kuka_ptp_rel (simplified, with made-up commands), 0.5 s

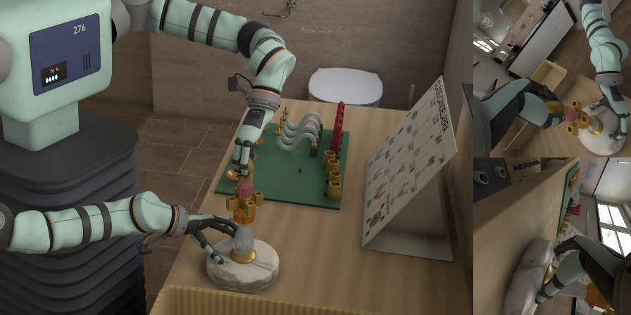R joints 40 29 -68 94 4 -27 -4, 468 35 37, 80 14 -59, -11 99 8, 79, tips 3 -6 103, 13 87 104, 3 85 105. L joints 70 42 -53 92 110 -77 4, 504 38 241, -1 0 -100, -25 97 0, 19, tips 14 -23 104, 20 -55 105, 5 -55 106. Torso joints 290. Base. Camera 1036 -834 818, -47 74 -48, 84 55 2

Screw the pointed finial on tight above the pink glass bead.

R: PTP_REL {A1 -0.04, A2 0.01, A3 0.02, A4 0.08, A5 -0.02, A6 -0.07, A7 0.00}
R: GRIP(78.4)
L: PTP_REL {A1 6.01, A2 -10.99, A3 0.74, A4 -24.41, A5 29.87, A6 -29.74, A7 -38.34}
L: GRIP(4.0)
